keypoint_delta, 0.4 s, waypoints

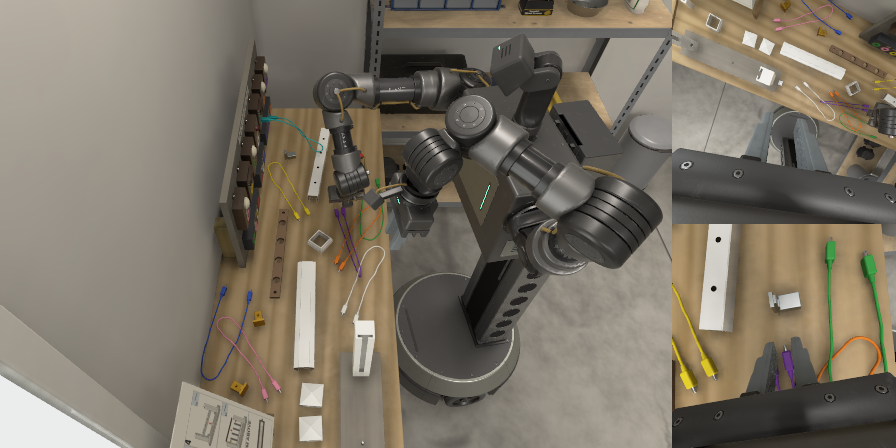R 22 1266 1020, -7 88 47, 99 0 15, 19. L 108 767 526, -20 98 -4, -16 0 99, 26. Base. Camera 2101, 0 81 59, 100 0 0

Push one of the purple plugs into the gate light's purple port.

R498535504499500500499500500 L500500500 B500500500
